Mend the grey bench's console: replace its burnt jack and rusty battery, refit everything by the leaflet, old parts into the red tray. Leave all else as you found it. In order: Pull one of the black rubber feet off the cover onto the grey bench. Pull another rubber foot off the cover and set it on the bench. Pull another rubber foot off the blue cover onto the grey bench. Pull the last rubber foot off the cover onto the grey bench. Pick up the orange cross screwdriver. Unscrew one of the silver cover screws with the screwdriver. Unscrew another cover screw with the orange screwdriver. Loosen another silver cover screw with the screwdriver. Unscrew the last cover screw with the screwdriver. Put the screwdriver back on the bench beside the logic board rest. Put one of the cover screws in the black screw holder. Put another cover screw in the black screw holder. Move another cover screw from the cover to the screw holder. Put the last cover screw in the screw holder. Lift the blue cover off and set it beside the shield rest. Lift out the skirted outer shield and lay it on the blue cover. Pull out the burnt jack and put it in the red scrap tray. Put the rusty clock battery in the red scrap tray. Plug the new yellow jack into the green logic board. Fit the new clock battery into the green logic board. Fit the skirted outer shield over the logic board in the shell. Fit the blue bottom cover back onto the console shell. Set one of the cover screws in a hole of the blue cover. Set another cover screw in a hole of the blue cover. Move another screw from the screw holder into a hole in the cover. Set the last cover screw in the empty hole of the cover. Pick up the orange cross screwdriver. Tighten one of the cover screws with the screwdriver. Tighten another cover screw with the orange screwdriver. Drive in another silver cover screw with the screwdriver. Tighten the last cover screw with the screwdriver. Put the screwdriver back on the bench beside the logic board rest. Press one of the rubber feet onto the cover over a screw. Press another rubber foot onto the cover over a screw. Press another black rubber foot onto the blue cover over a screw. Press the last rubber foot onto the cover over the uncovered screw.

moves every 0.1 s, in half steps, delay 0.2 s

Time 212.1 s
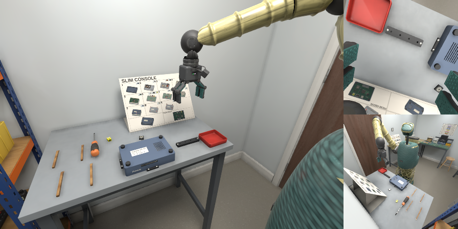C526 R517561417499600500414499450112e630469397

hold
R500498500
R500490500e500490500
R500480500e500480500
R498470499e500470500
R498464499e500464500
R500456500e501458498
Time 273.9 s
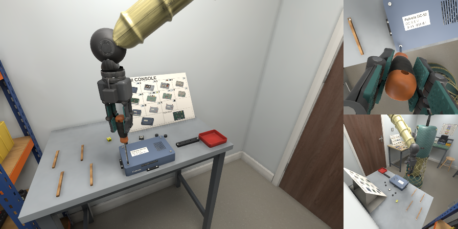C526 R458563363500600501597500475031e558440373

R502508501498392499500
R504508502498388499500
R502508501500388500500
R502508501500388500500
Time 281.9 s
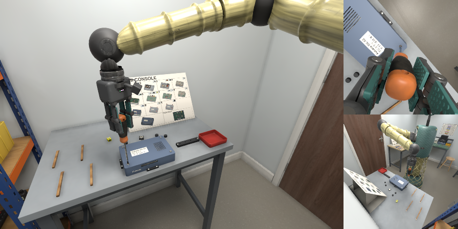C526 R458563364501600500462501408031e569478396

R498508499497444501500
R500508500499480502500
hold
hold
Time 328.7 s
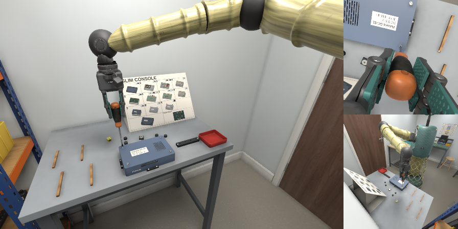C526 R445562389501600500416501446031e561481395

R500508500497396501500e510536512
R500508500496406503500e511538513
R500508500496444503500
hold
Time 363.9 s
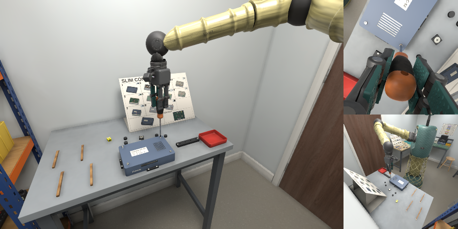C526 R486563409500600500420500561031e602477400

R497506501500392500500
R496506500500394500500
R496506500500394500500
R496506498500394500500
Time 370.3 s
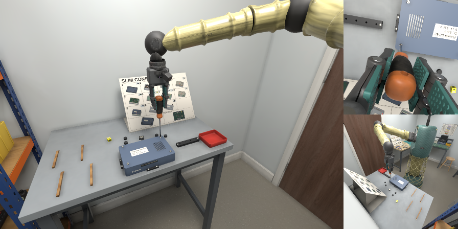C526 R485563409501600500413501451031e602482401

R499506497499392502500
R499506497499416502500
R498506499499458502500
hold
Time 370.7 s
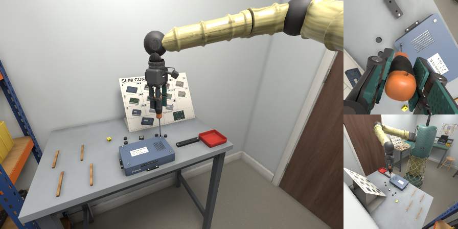C526 R484563408501600500466501406031e602484402

hold
R500506500499498502500
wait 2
R500498500499520502500
R500490500499544502500
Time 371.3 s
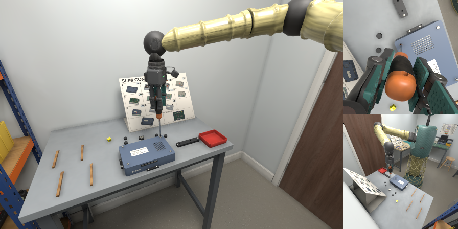C526 R484563408501600500471500404031e601484402

R501488503501572503500
R502490501502594501500
R502496501500602500500e501494498
R502500501500604500500
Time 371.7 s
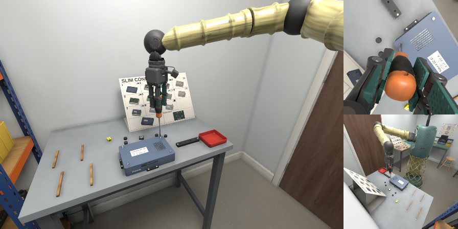C526 R484561409500600500436500424031e602482401

R502500501500604500500
R503496499502604501500
R504498497502604501500
R504498497500604500500
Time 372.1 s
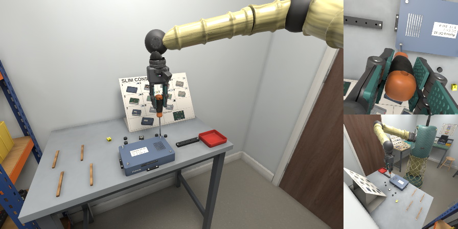C526 R485561409500600500402500481031e602480401

R503498499500604500500
R501498498500604500500
R503500495500606500500e500486496
R503498495502606501500
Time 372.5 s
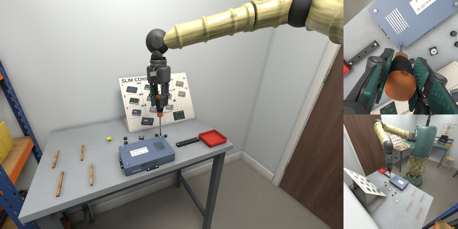C526 R486561409500600500422500563031e602476400

R502500496502604501500
R500498496500604500500
R500498496500604500500e494484494
R498498495500606500500
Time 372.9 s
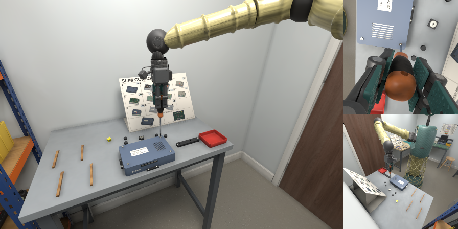C526 R486561408499600500490500599031e601472398

R498498495500606500500
R497496496502604501500
R499498497501604498500
R497498496500604500500
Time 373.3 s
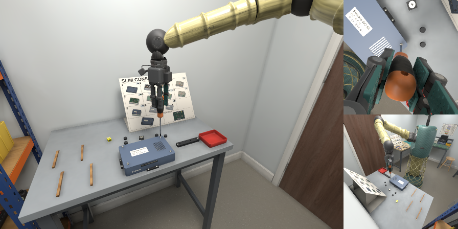C526 R486561408500600500563500578031e600468397

R496500498502604501500
R496500498502606501500e487478491
R496500498500606500500
R496506498500606500500
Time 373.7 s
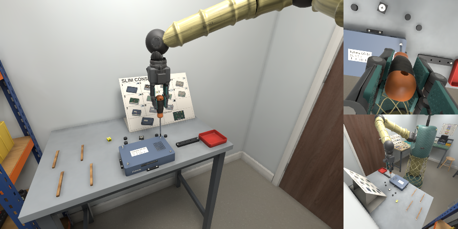C526 R485561407500600500599500511031e597462394

R497512501500602500500
R498510499500536500500
R502506496500450500500
R504506497500402500500
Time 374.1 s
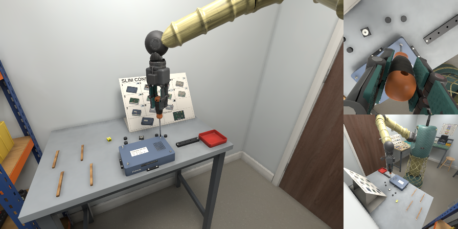C526 R485563407500600500582500443031e594458392

R504506500498394499500
R504506502498394499500
R504506500498392499500
R504506500498392499500
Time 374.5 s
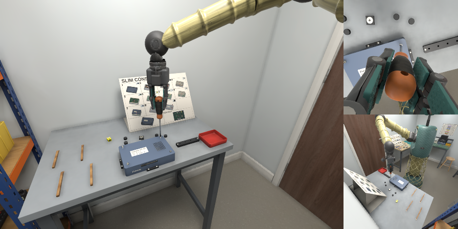C526 R485563407500600500600500505031e597463395

R504506502498394499500
R503506504498394499500
R501506503498392499500
R501506503500392500500
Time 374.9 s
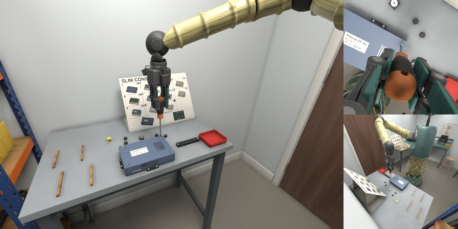C526 R486563407500600500567500574031e600469397

R501506503500392500500e510530510
R501506503500394500500
R501506503500394500500
R499506502500394500500
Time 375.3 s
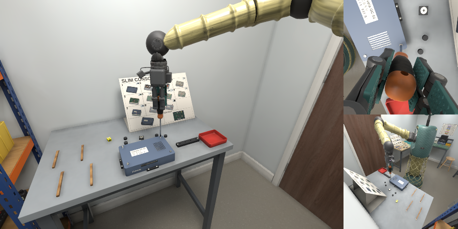C526 R486563408500600500496500600031e601474399

R498506504500392500500
R496506503500392500500
R496506503500392500500
R497506501500394500500
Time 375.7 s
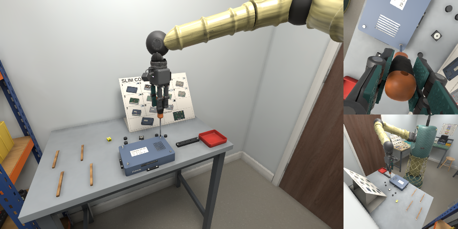C526 R486562409500600500427500568031e602477400

R497506501500394500500
R497506501499394502500
R497506501499394502500e505526507
R496506498500392500500
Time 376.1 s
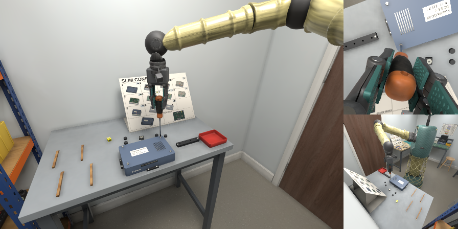C526 R485562409500600500400500498031e601480401

R496506498500392500500
R497506496499392502500
R497506496499394502500
R499506497499416502500
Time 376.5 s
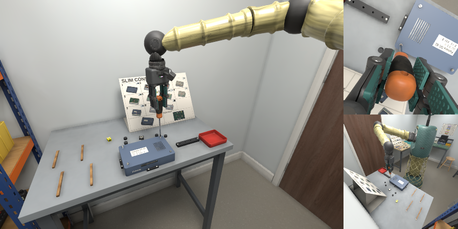C526 R484562409501600500430501428031e602483402

R498506499499458502500
R500506500499486502500
hold
hold
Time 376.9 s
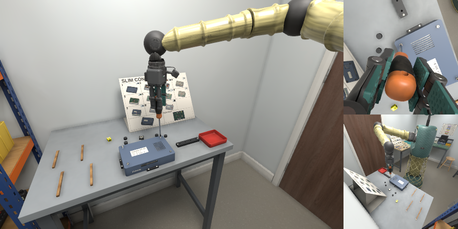C526 R484562408501600500471501404031e602484402

R500498500499520502500
R499490502499546502500
R499488502501572503500
R500490500502592501500
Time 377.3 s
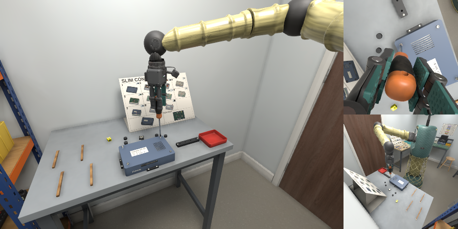C526 R484562408500600500461500408031e602483402

R503496499500602500500e501492498
R504498502500604500500
R504500502500604500500
R503498499500606500500
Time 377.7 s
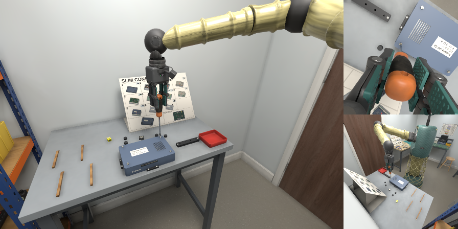C526 R485561409500600500412500453031e602481401

R504498497502604501500
R504498497503604499500
R504498497500604500500
R501498498500604500500e502490496
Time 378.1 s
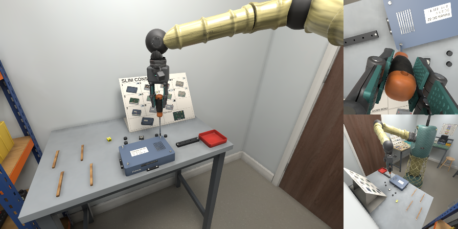C526 R485561409500600500404499529031e602477400

R502498496500604500500
R502498496500606500500
R500498496502606501500
R501500494502604501500
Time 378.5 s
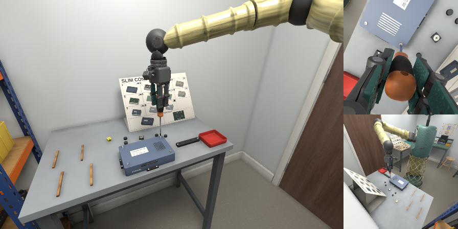C526 R486561409500600500452500588031e602474399

R501498494500604500500
R500498496500604500500
R497498496500606500500
R497498496500606500500
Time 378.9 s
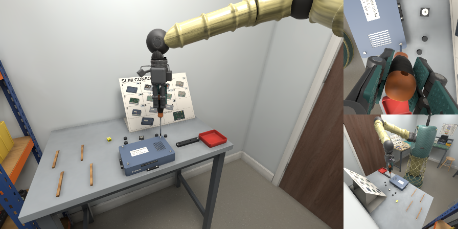C526 R486561408500600500528500596031e601470398

R497498496500604500500
R497498496503604499500e489480492
R497500496503604499500
R496500498500604500500
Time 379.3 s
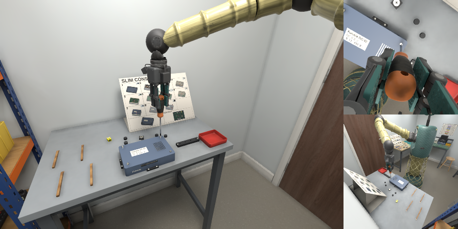C526 R486561407500600500588500548031e598465396

R496500500500604500500
R496506498500606500500
R496512500502602501500
R498510499502536501500
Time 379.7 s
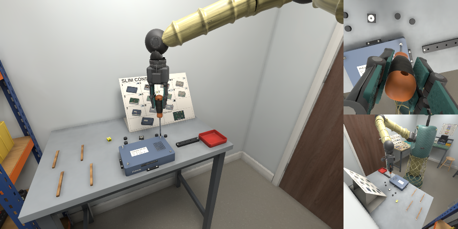C526 R485562407500600500596500472031e595460393

R501506498500450500500
R505506498498404499500
R504506500498394499500
R504506500498394499500
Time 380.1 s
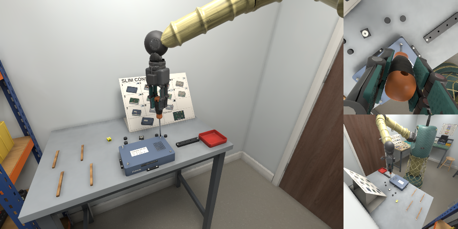C526 R485562407500600500595500468031e595460394

R504506500498394499500
R504506502498394499500
R504506502498392499500
R504506502498392499500
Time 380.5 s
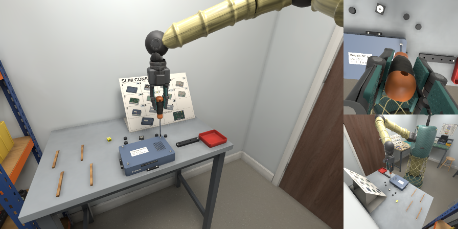C526 R485562407500600500590500543031e598466396

R504506502500394500500
R503506504498394499500
R500506504498392499500
R500506504498392499500e508530511
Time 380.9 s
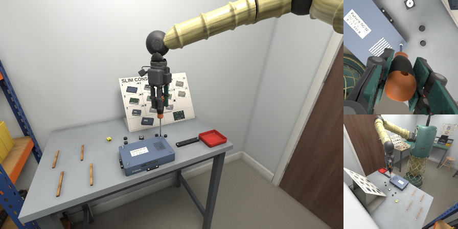C526 R486562408500600501534499594031e600471398

R499506502500392500500
R499506502500394500500
R498506504500394500500
R498506504500394500500
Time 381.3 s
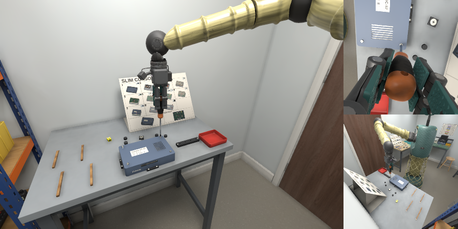C526 R486562408500600500458500591031e601475399

R496506503500394500500
R497506501500394500500
R497506501500394500500
R497506501499392502500
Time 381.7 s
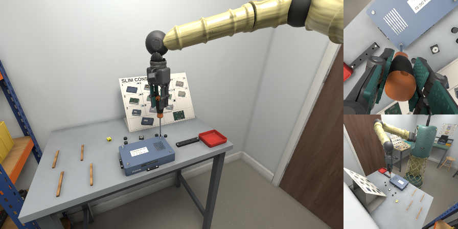C526 R485562409500600500407500536031e601478400

R496506500497394501500e503524506
R496506498500394500500
R496506498500394500500
R497506496499392502500
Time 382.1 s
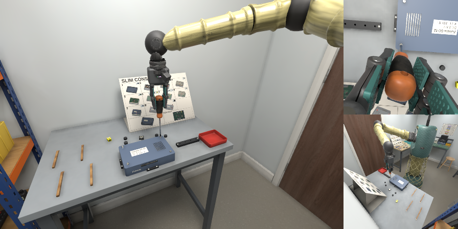C526 R485562409500600500408501460031e601481401

R497506496497392501500
R499506497497416501500
R498506499499458502500
hold
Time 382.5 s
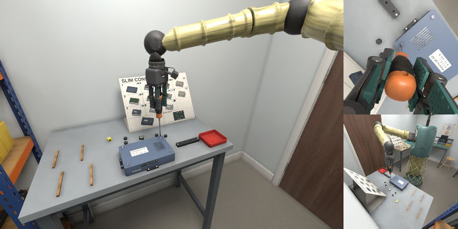C526 R484562408500600500461500408031e602483402

R500506500
hold
R500502500
R500492500
R500486500
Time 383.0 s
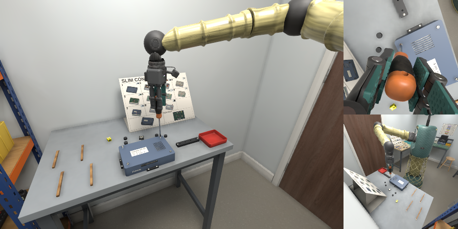C526 R484562408500600500471500404031e602483402

R498482499
R499486497500522500500
R502492496500564500500
R504496493502594501500e504492497
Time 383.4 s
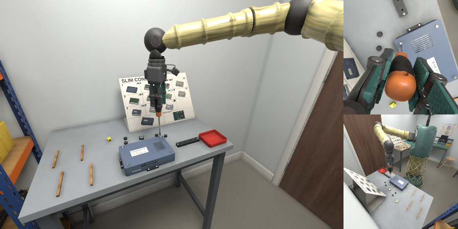C526 R484560408500600500465500406031e602482402

R504494488502600501500e504492497
R506494485500600500500
R505496482500600500500
R506498480500600500500
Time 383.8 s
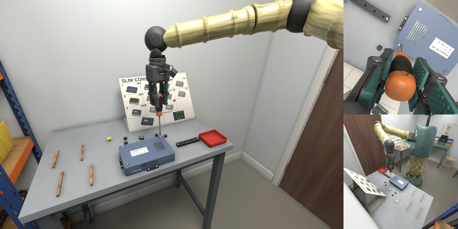C526 R485559406499600501412500452031e603480401

R508496477500600500500
R511496474500598500500
R510496473500598500500
R510496473500598500500
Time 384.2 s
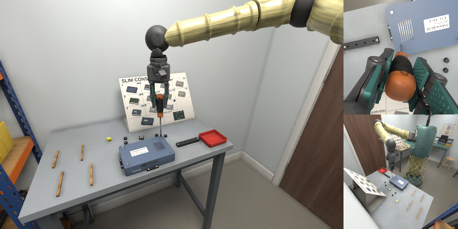C526 R487559402500600501401500515031e604477400

R510498473500596500500e506488497
R511498472500594500500
R511500470500596500500
R511500470500596500500
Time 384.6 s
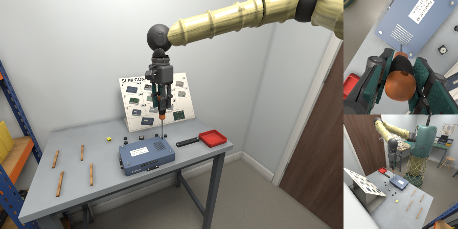C526 R489558396500600500443500582031e606473399

R511498470500596500500
R511498470500598500500
R511500472500598500500
R510502473500598500500e502482492
